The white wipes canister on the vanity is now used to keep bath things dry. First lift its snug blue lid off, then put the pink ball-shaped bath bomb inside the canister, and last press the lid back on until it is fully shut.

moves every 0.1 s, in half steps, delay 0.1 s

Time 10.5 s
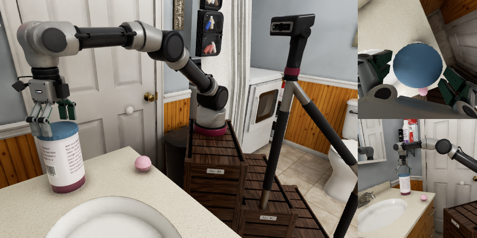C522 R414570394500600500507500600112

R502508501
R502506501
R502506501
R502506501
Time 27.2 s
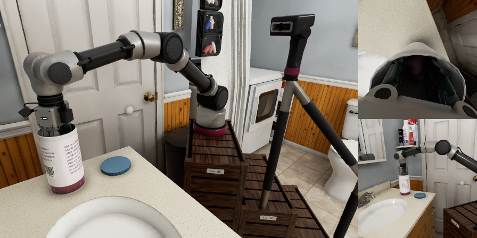C522 R415589393500600499507500600047

R502518501500500500510
R502508501500500500504
hold
hold
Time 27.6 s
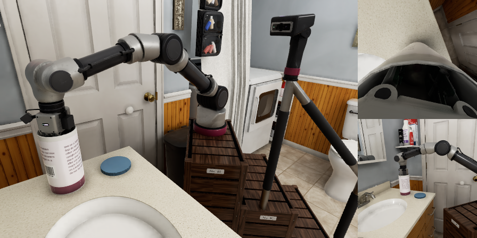C522 R415593393500600499507501600047

hold
hold
R500496502500500500494
hold
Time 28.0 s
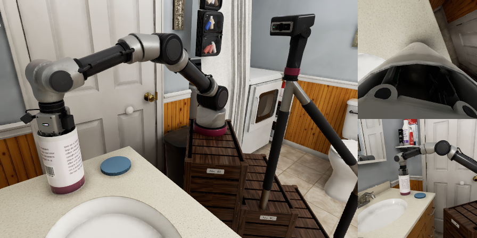C522 R415593393500600499507501600048

hold
hold
hold
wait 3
R503486503
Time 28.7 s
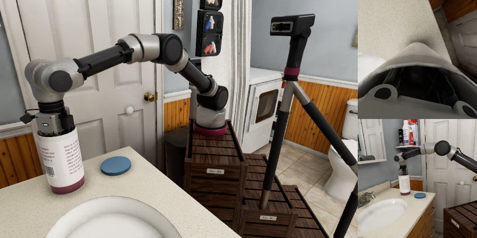C522 R414593393500600500507500600042

R503474503
R502454501
R502438501
R503422503
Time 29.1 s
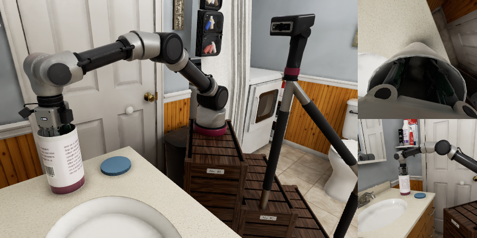C522 R414588394500600500507500600042

R503414503
R503414503
R504420501
R502438501
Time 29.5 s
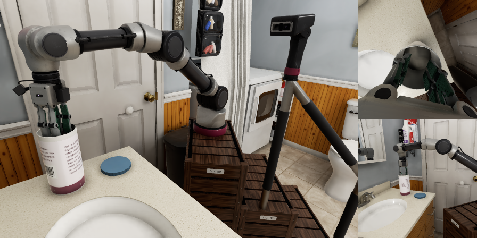C522 R414570394500600499507501600042

R502460501
R503480503
hold
hold
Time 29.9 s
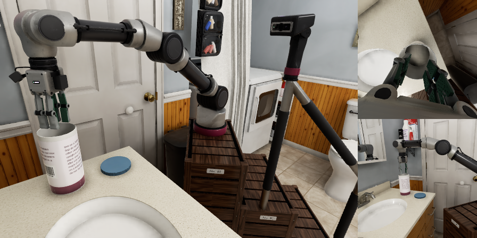C522 R415563394500600499507501600042

hold
R511496510500500502540
R523496517500500502540
R543492533500500500540
R559494548500500500540
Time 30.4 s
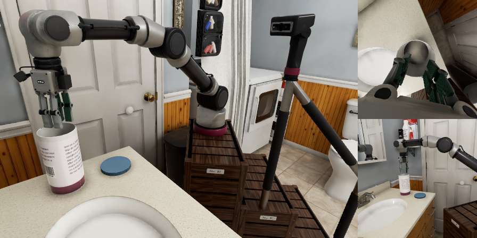C522 R417563396500600500507500600042

R575492562500500500540
R582494569500500500540
R584500568500500500540
R584510566500500500540
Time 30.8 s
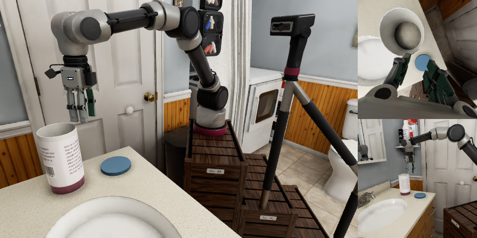C522 R432563408500600499507501600047

R574534558500500500540
R559560550502500500535
R538584530
R520596516
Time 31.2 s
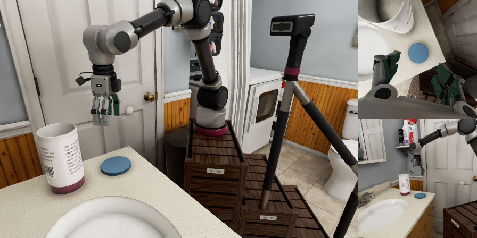C522 R444570418499600499507501600086

R507604504500500498500
R502604501
R502602500
R502600501
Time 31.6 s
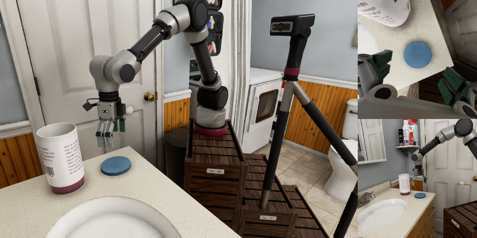C522 R447594420500600500507500600112

R502594501
R502584501
R502560501
R502534501
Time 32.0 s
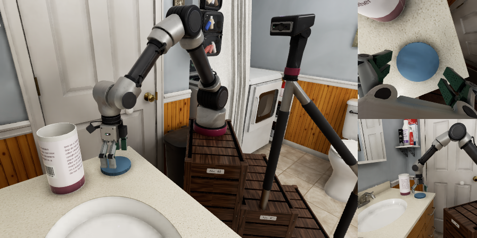C522 R447613420500600500507500600112

R502512501
hold
hold
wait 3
R500496500
